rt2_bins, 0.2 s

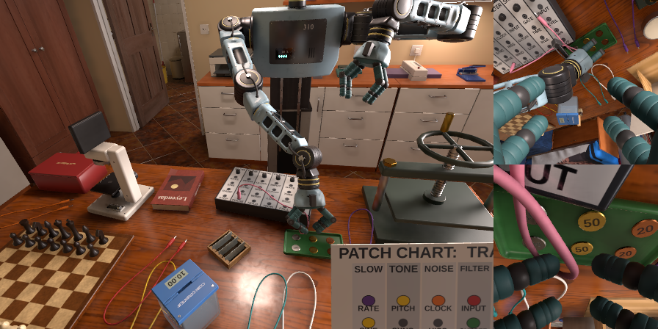R 627 19 807, 50 5 -87, -9 100 0, 20, tips 19 -18 109, 19 18 109, -19 18 109, -19 -18 109. L 439 139 1146, 32 -30 -90, 68 73 0, 48, tips 19 32 131, 19 -32 131, -19 -32 131, -19 32 131. Base. Camera 1154 -99 1402, -83 -8 -56, -7 100 -5

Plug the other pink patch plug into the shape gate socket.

0 128 128 128 128 128 128 210 128 128 128 128 128 128 128 128 128 128 128 128 128 128 128 128 128 128 146 128 128 128 128 128 128 128 128 128 128 128 128 128 128 128
